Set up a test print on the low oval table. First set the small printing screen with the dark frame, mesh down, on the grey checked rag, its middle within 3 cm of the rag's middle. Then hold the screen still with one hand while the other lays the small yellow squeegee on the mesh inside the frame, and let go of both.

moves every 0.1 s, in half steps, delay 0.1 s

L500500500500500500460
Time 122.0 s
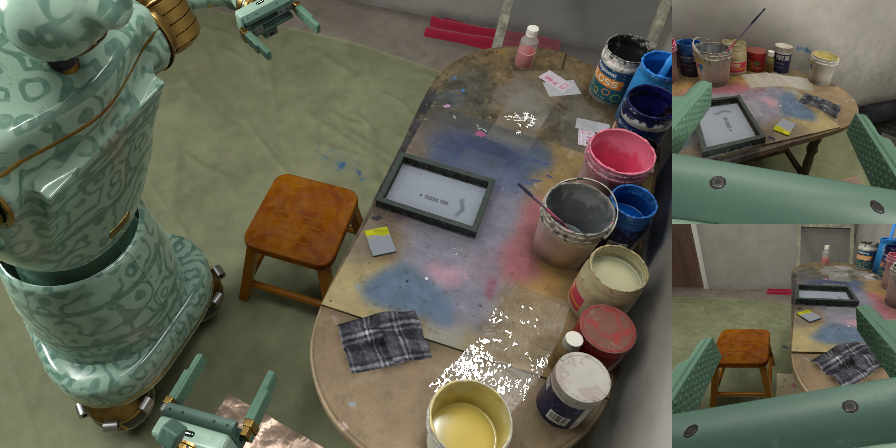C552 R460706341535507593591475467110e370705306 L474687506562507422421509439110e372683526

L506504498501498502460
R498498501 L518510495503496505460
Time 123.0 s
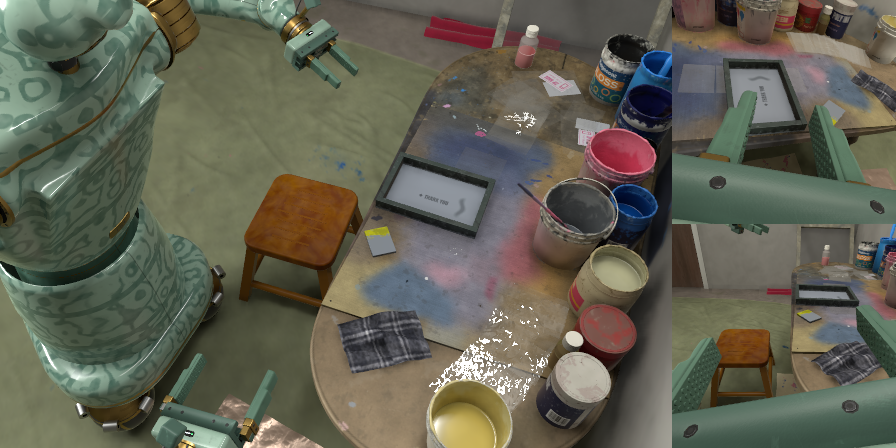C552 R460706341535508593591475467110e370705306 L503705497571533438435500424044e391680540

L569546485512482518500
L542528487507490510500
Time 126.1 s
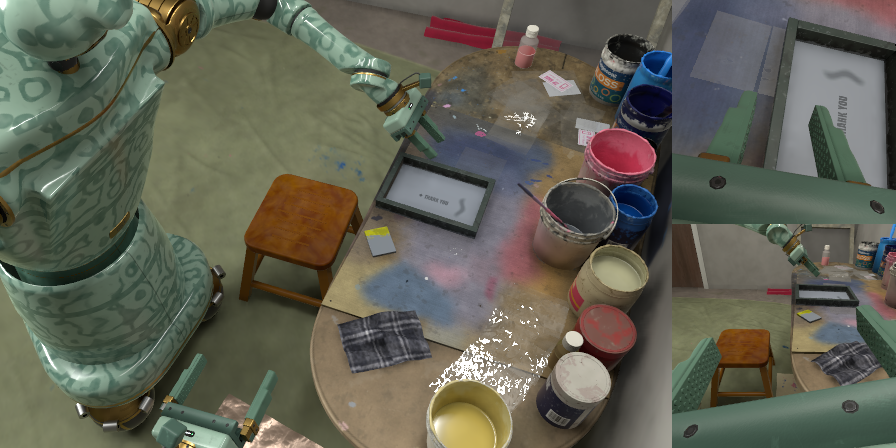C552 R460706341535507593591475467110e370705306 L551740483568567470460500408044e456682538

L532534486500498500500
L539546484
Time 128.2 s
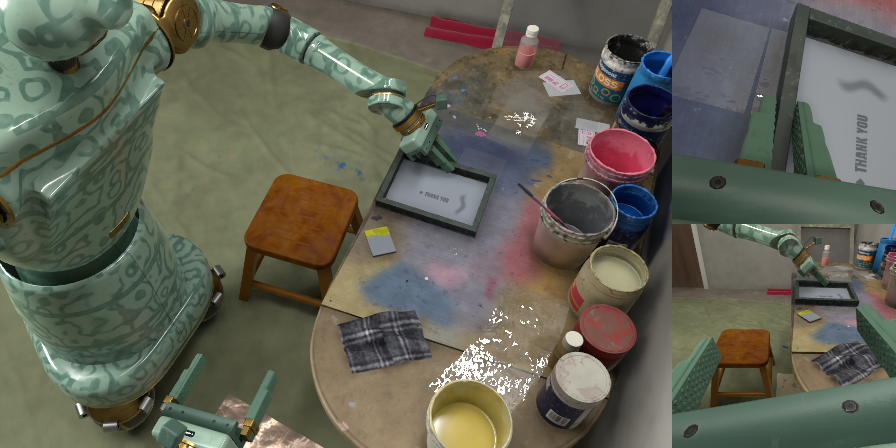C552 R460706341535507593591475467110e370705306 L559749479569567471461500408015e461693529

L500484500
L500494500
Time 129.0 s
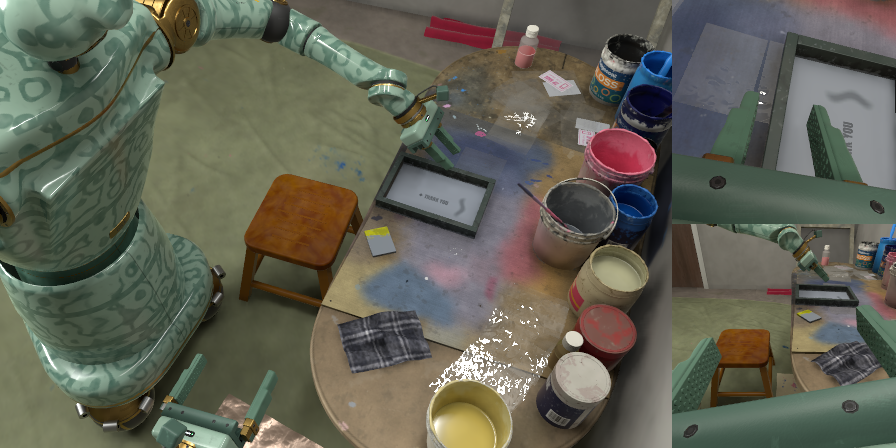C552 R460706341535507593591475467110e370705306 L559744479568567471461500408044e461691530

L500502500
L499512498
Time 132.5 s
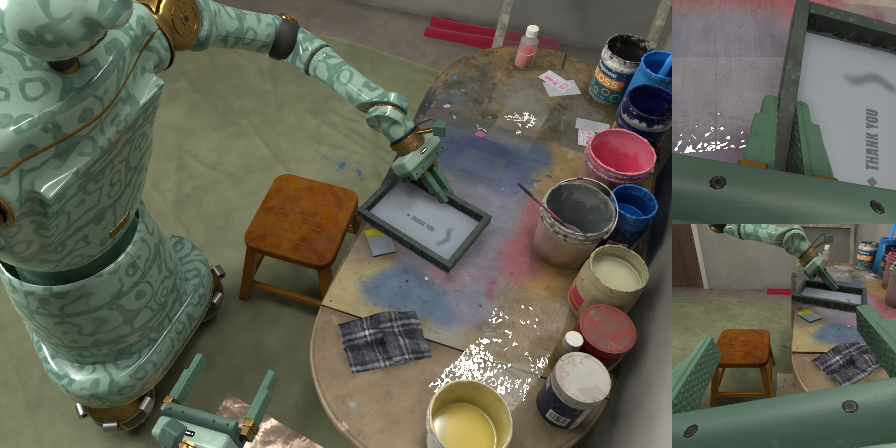C552 R460706341535508593591475467110e370705306 L552745448557567452435500424012e467696521

L471496390500532500500
L471496390500532500500
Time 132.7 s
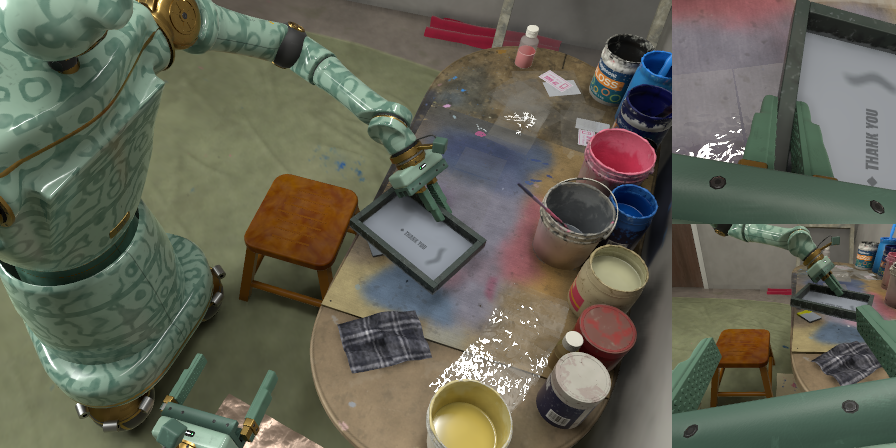C552 R460706341535508593591475467110e370705306 L549745436550567445426500432012e470698516

L472496389498532501500
L472496392498532501500
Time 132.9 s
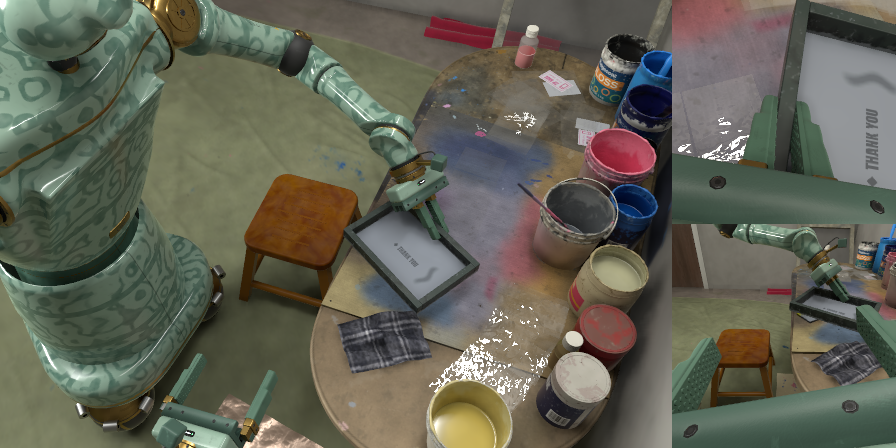C552 R460706341535508593591475467110e370705306 L546745424544567440419501442012e474699510

L472496392500532500500
L472498392500532500500
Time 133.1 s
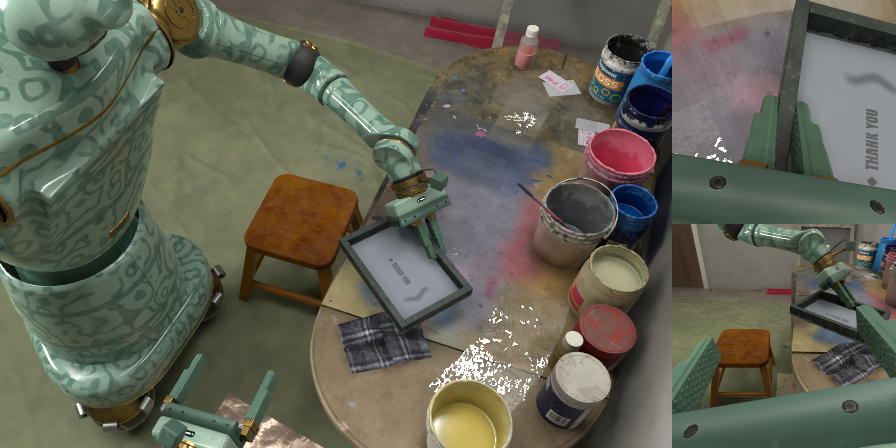C552 R460706341535508593591475467110e370705306 L543745412536567435412500452012e477700503

L472502392498528501500
L474512395498522501500
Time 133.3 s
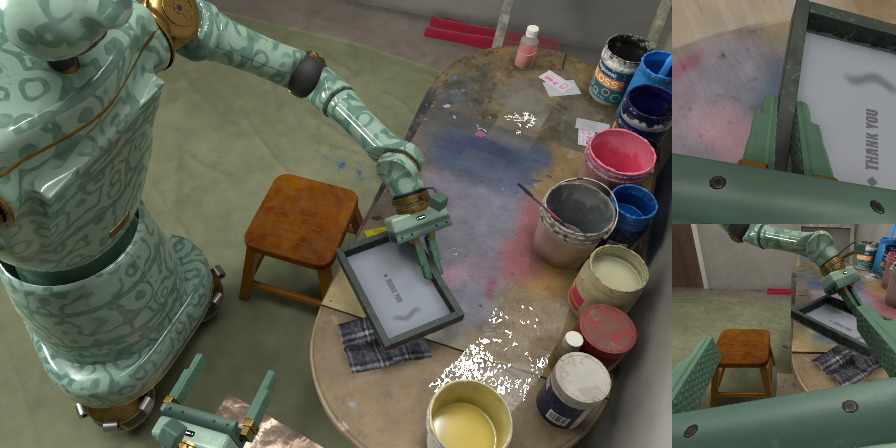C552 R460706341535508593591475467110e370705306 L541745403530567432408500460012e480700495

L477522407500514500500
L484534436
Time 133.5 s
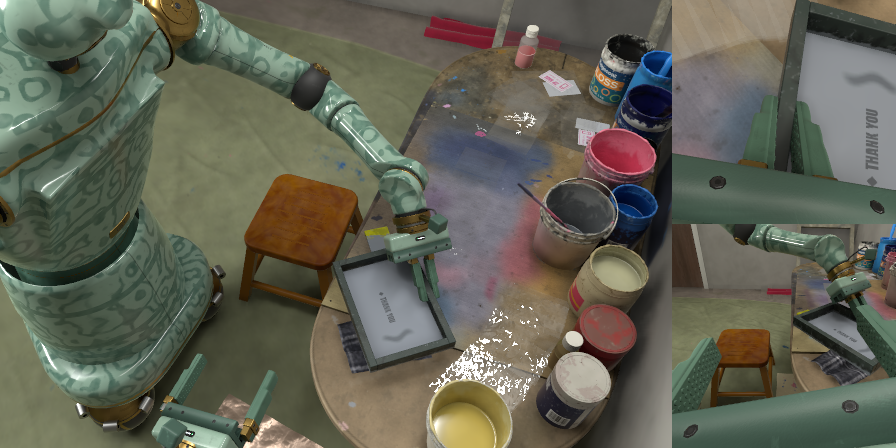C552 R460706341535508593591475467110e370705306 L538746389521567429404500471012e482701485

L491540468500502500500
L496536491
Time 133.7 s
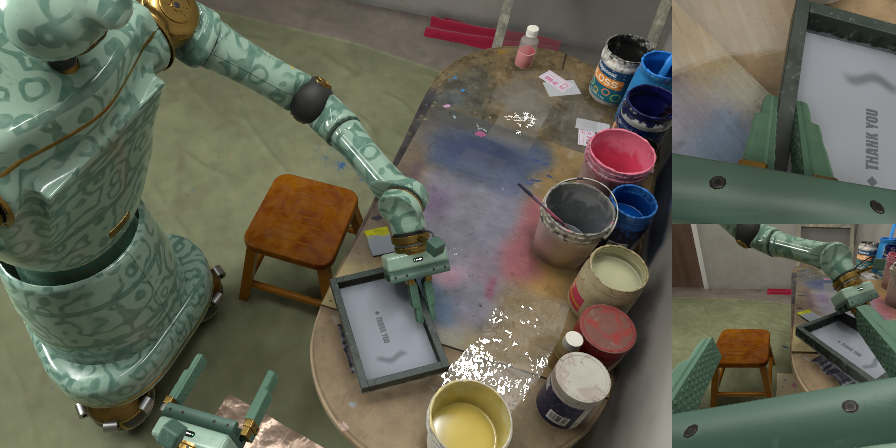C552 R460706341535507593591475467110e370705306 L536750381519567428403500474012e482702478

L500524500
L499512503
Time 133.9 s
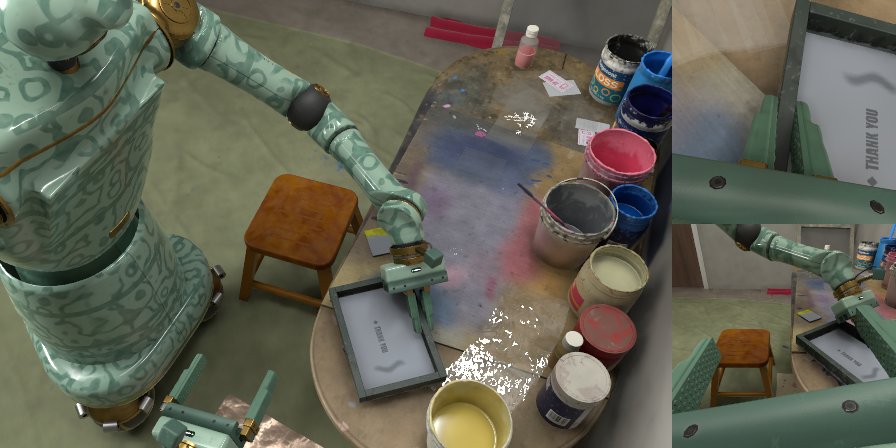C552 R460706341535508593591475467110e370705306 L535754379519567428403500475012e481703475

hold
hold
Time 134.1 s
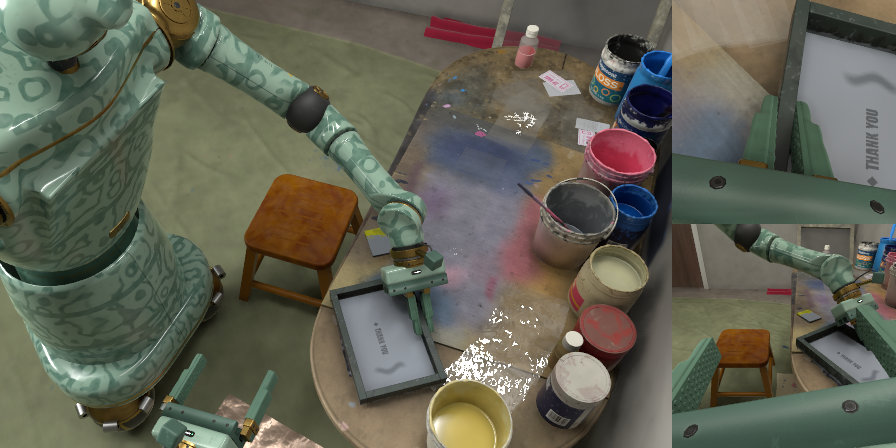C552 R460705341535507593591475467110e370705306 L535755379519567428403500475012e481704474

R500500500500500500460 L498502501500500500540
R500498500500500500460 L498502501500500500540
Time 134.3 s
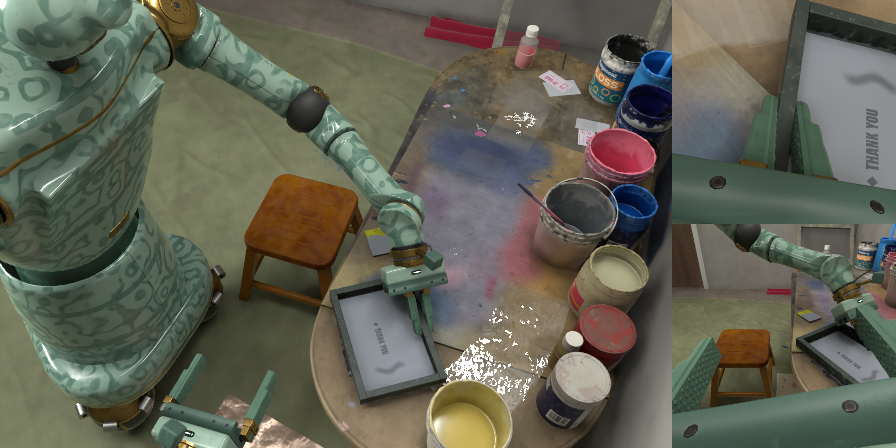C552 R460706341535507593591475467110e370705306 L535755379519567428403500475012e481704474

R498498501500500500460 L498500501502500499540
R498498501500500500474 L498500501502500499523
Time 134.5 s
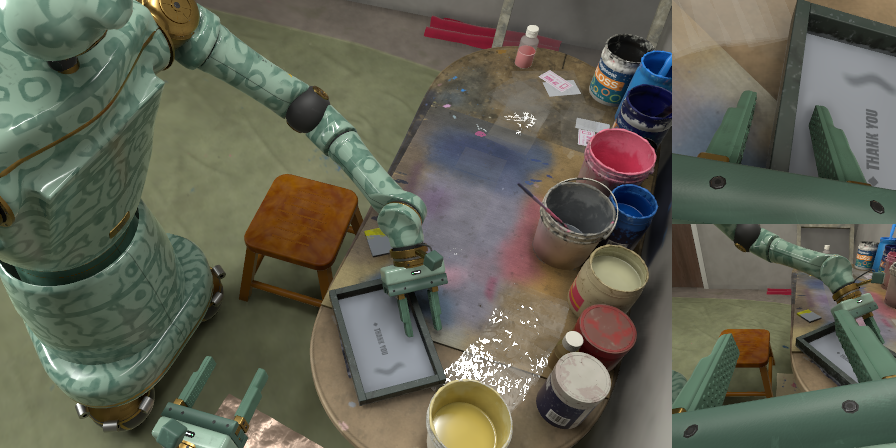C552 R460706341535507593591475467070e370705306 L535756379519567428403499475053e481704474

hold
hold
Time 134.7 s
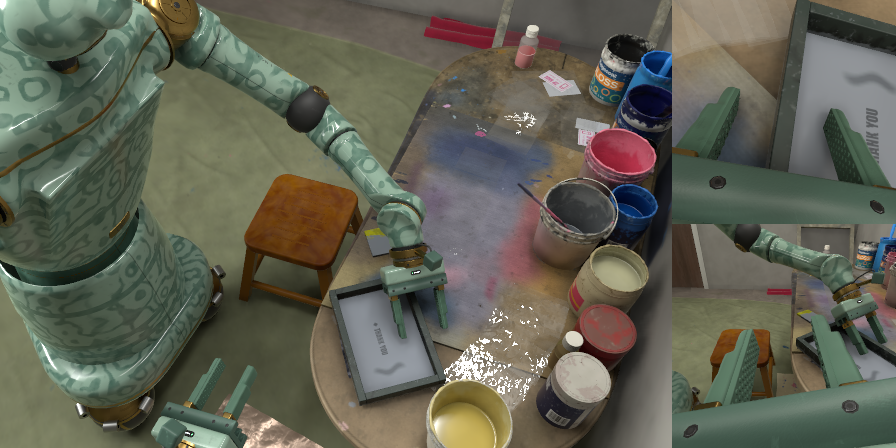C552 R460706341535507593591475467044e370705306 L535756379519567428403500475076e481704474

R504500502498502501500 L500496500
R511504502498506504500 L500488500
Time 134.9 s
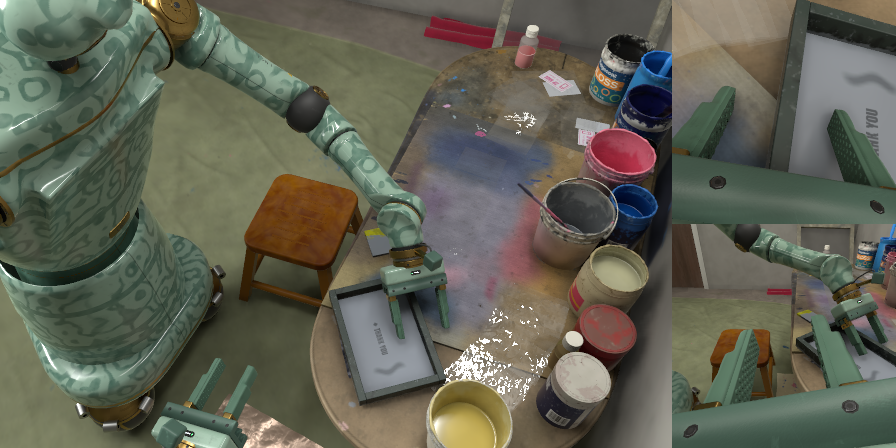C552 R460706341535507593591475467044e370705306 L535756379519567428403500475076e481704474

R522508505496512508500 L501474502
R532514508494520513500 L499458503
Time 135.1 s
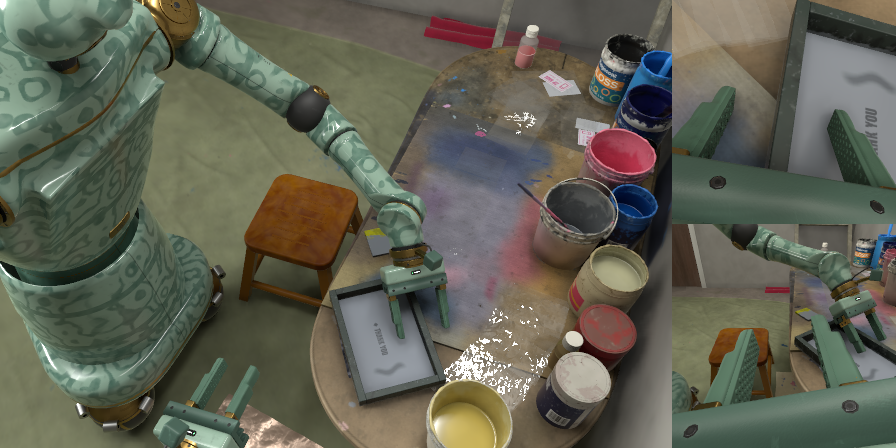C552 R461706341537509592591476466044e370705306 L535755379519567428403500475076e481704475

R543520510494526516500 L494446513
R550524510493530519500 L488442529
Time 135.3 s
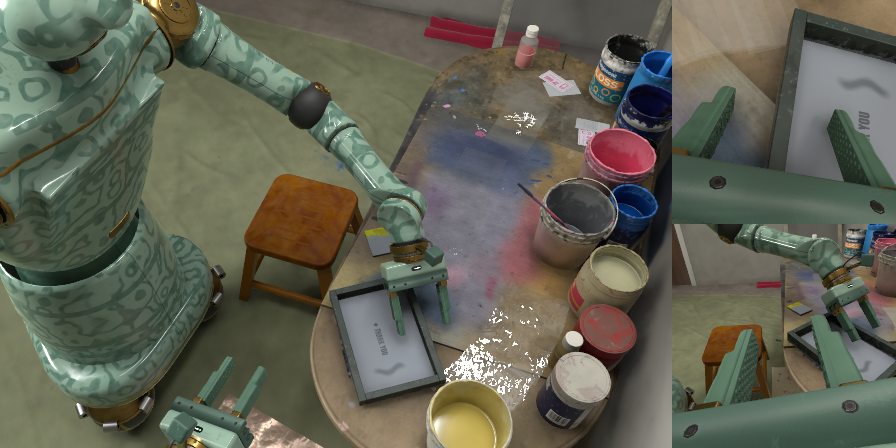C552 R463707341541511591590478462044e370706307 L535752380519567428403500475076e482702476

R552524509492532520500 L484452549
R550524510490534521500 L479466562
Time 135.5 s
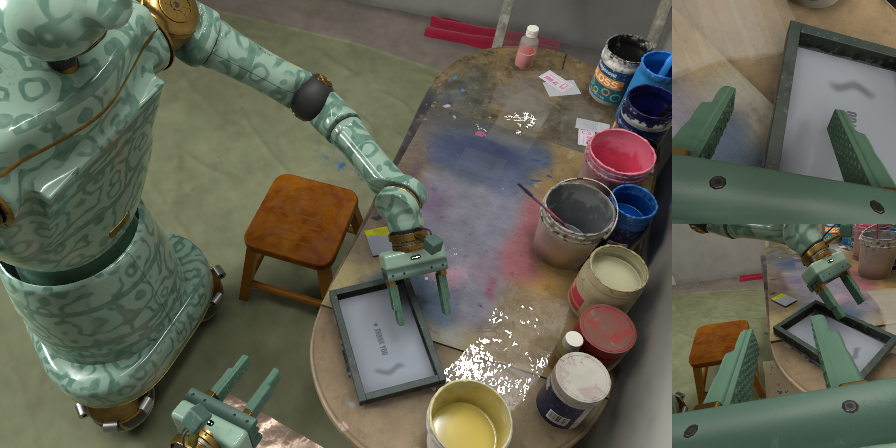C552 R470710343551518584586485452044e371707308 L534745383519567428403500475076e483701481

R550526510491534523500 L473480573
R550528508491532523500 L471490576
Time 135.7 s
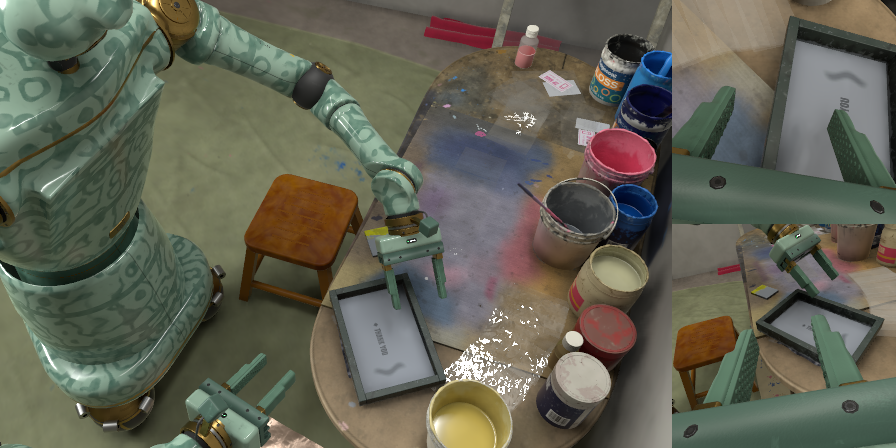C552 R475713343559525577581489442044e372708309 L532741389519567429403501474076e483699489

R549526506492532520500 L473496575
R549526509492532520500e527510511 L473500575501502502500
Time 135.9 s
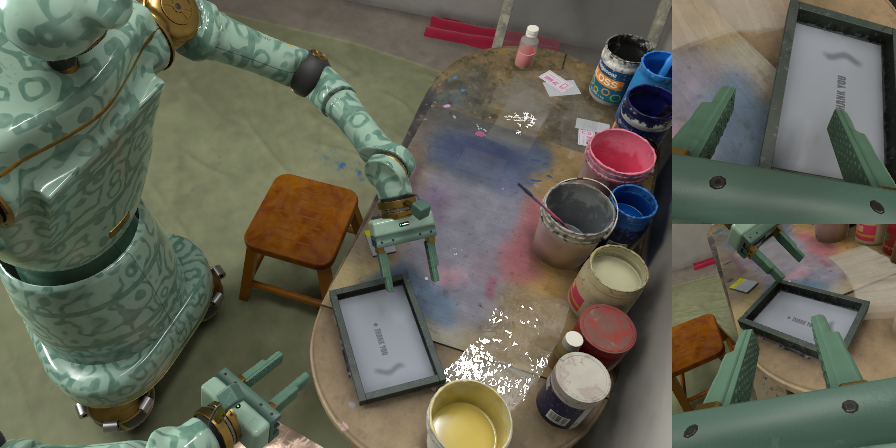C552 R481716344565532569574494433044e374708310 L530740397519567429403501474076e481698498

R547526510490532521500e532510515 L473502575
R546528508490532521500 L473502575
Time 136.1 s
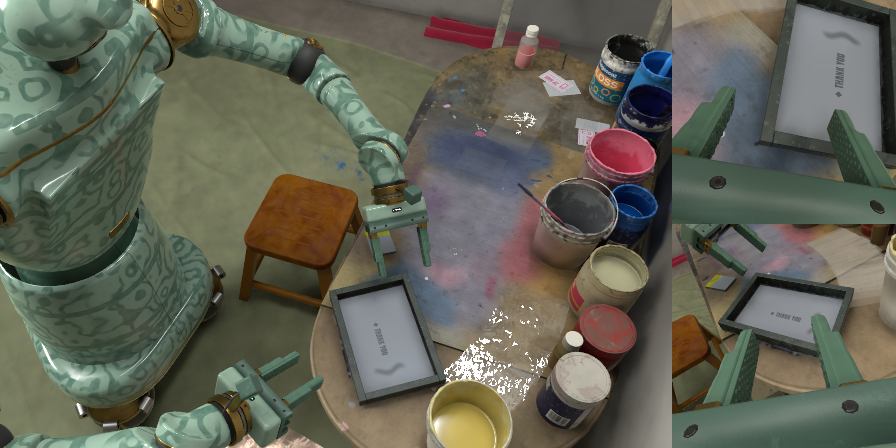C552 R486719345569539561567497425044e377709311 L527740405519568429403501475076e478697506

R545528506490532521500 L474500577
R547530505490532521500 L474502577
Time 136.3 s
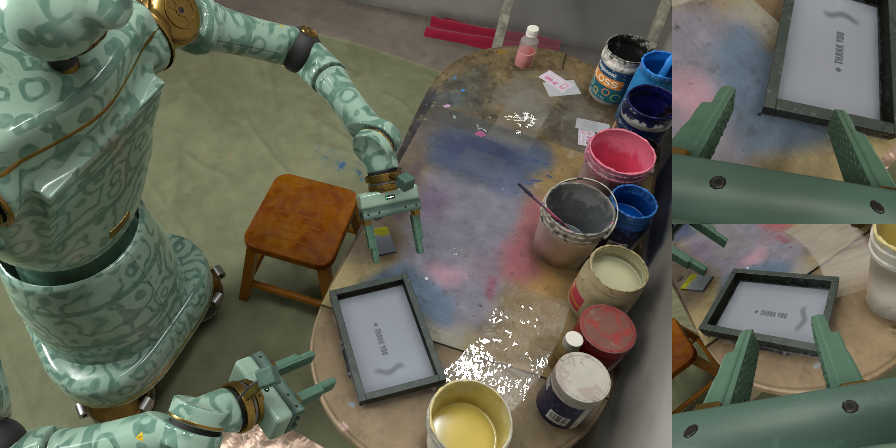C552 R491722346572546551558499419044e380710313 L524740413519568429403501475076e475695513

R547530505490534521500 L473502575499502503500
R544530505490532521500 L472502574
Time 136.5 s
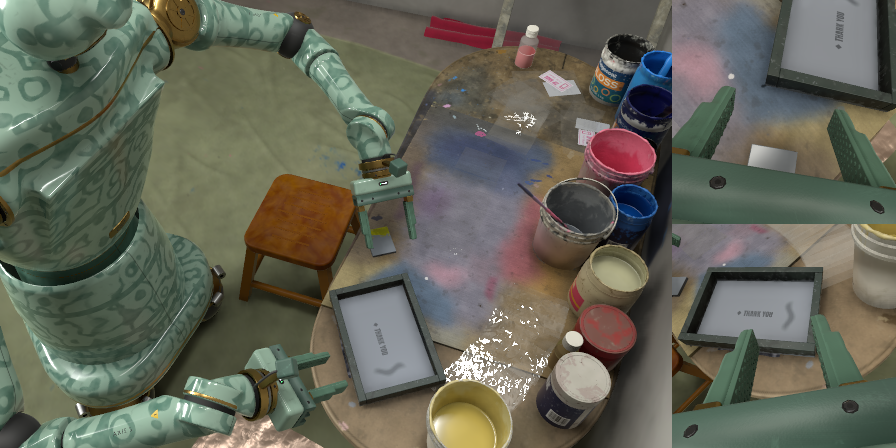C552 R496725347574553541548501412044e385711315 L521740421519568429403501475076e472691520

R548536507490530518500 L476500569
R555544511492526517500 L479500559
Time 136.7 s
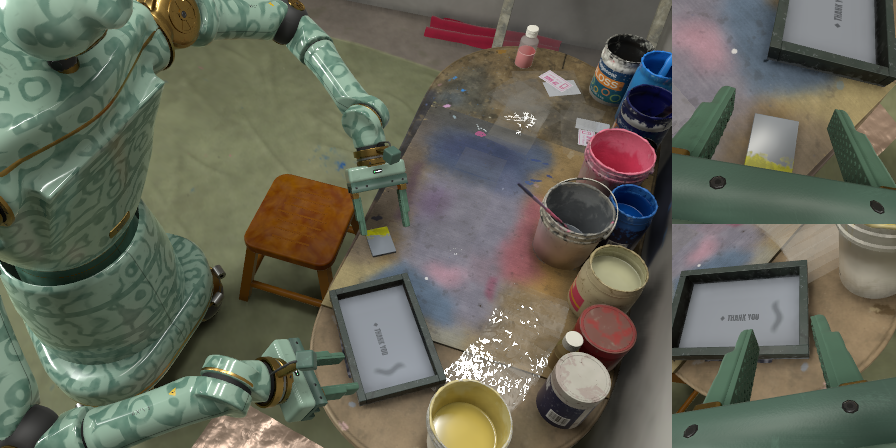C552 R500728347574558533540501408044e391712317 L519740427518568429403500475076e468687526

R552544514495518511500 L485500546
R537536509 L489502531
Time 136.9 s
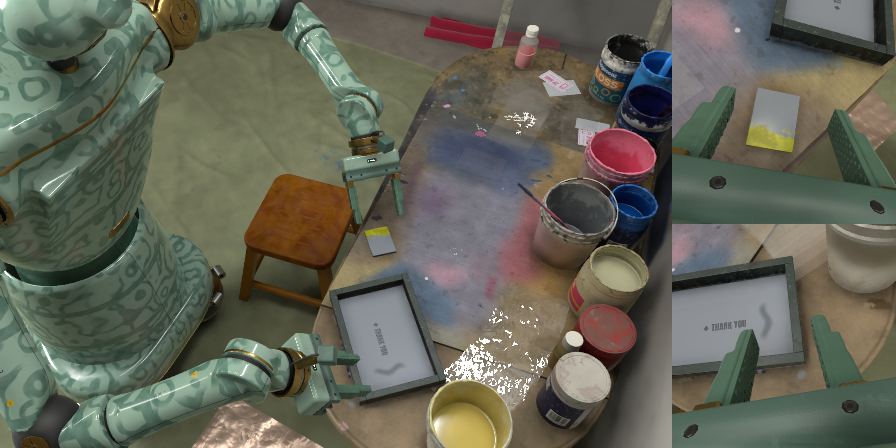C552 R507733348573565522529500404044e398712322 L517740436518568429403500476076e466683531

R520524506498502501500 L492500517
R508510502
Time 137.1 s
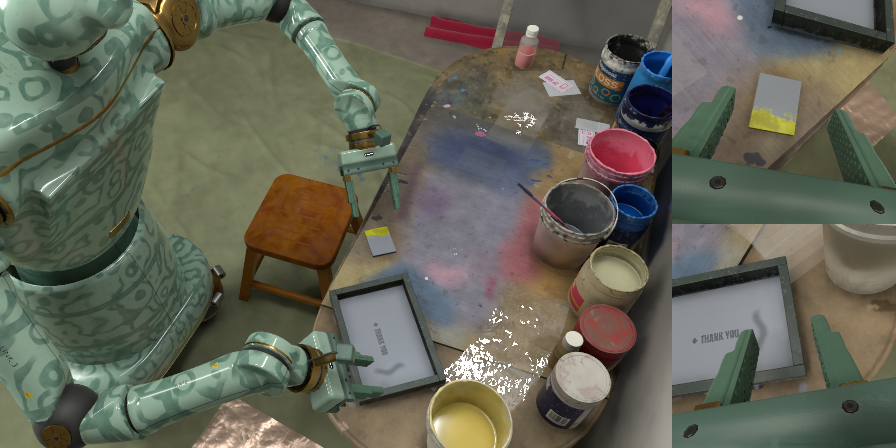C552 R510737349572567519526500403044e401713325 L516741439518568429403500476076e464680533

hold
L500498500
